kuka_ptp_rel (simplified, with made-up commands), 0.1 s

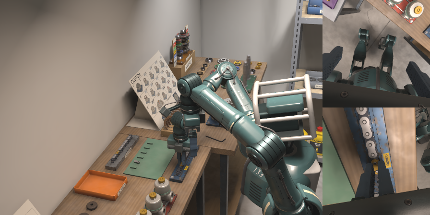R joints -22 130 21 124 -61 65 -26, 363 -287 46, 1 0 -100, -93 37 -1, 8. L joints 160 10 -119 70 -24 107 -129, 348 54 370, 0 0 -100, 0 -100 0, 110. Torso joints 290. Base. Camera 449 1205 1140, -1 -88 -48, -100 4 -6

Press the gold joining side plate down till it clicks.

R: PTP_REL {A1 0.30, A2 -0.02, A3 0.68, A4 -0.68, A5 0.72, A6 0.97, A7 -1.48}
R: GRIP(20.9)
L: PTP_REL {A1 -0.01, A2 0.12, A3 -0.03, A4 0.12, A5 -0.03, A6 -0.06, A7 -0.04}
